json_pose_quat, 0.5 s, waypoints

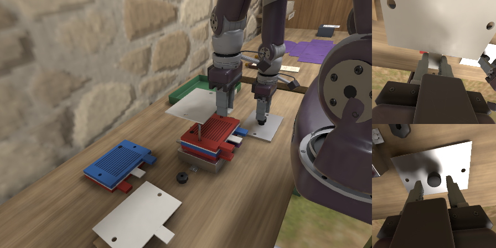R 294 -257 878, -1 0 -100, 1 -100 0, 50. L 338 -25 1004, -1 0 -100, 1 -100 0, 25. Base. Camera 109 478 1324, 49 -67 -56, -83 -55 -6
{"right": {"position": [0.294, -0.257, 0.878], "rotation": [0.001, -1.000, -0.004, 0.005], "gripper": 0.050}, "left": {"position": [0.338, -0.025, 1.004], "rotation": [0.000, 1.000, 0.004, -0.003], "gripper": 0.025}, "base": [0.000, 0.000, 0.000]}

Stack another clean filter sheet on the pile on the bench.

{"right": {"position": [0.294, -0.256, 0.878], "rotation": [0.001, -1.000, -0.003, 0.005]}, "left": {"position": [0.476, 0.121, 1.001], "rotation": [-0.001, 1.000, 0.004, -0.001], "gripper": 0.020}}
